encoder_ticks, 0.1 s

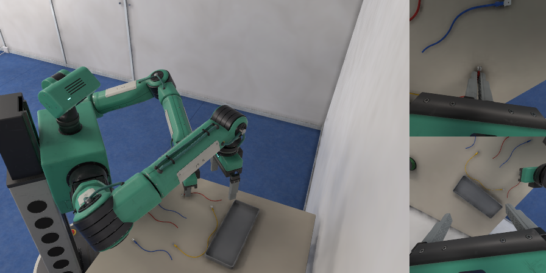R joints 0 127 23 97 131 -104 20, 433 -459 280, 0 0 -100, 0 100 0, 110. L joints 111 -15 -96 85 -69 80 -90, 406 -242 15, 1 0 -100, 12 99 0, 4. Torso joints 434. Camera 95 -1058 988, 32 71 -63, 92 -39 3
2047,3493,2311,3154,3537,870,2276,110,3312,1878,951,3015,1261,2961,1030,4,434

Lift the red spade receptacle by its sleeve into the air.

2048,3493,2311,3154,3537,870,2277,110,3327,1882,970,3014,1274,2978,1030,0,434
